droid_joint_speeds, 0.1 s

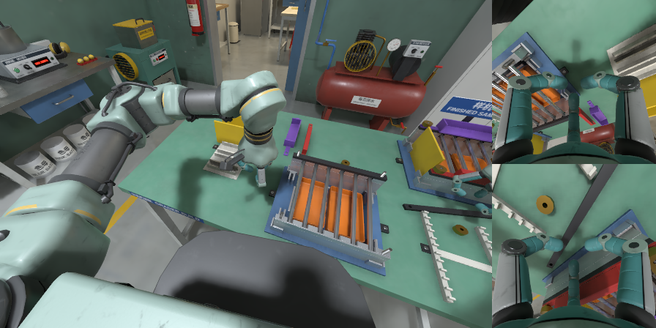R joints 88 66 -90 65 -123 106 141, 496 -577 870, 0 0 -100, 100 7 0, 37, tips 0 -26 132, 23 13 133, -23 13 133. L joints 87 22 -77 118 -138 126 130, 420 45 937, 11 -1 -99, 18 98 1, 23, tips 0 20 133, 17 -10 132, -17 -10 132. Torso joints 302. Base. Camera 103 13 1335, 65 13 -75, 19 -98 0

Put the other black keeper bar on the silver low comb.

[-0.21, 0.01, 0.06, 0.00, 0.09, -0.22, 0.10, 0.74, 0.000, 0.000, 0.000, 0.000, 0.000, 0.000, 0.000, 0.000, 0.000, 0.00, 0.00, 0.00, 0.00, 0.00, 0.00, 0.00, 0.84, 0.000, 0.000, 0.000, 0.000, 0.000, 0.000, 0.000, 0.000, 0.000, 0.000, 0.000, 0.000, 0.00]
